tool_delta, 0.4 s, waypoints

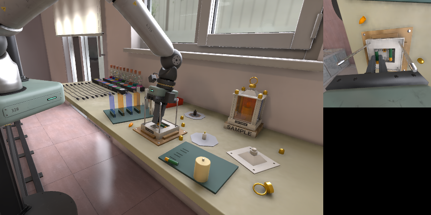R -5 259 594, -18 97 -16, 71 24 66, 8. Base. Camera 1052, 2 33 94, 100 -5 0

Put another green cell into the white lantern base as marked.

R500504517500500500492 B500500500
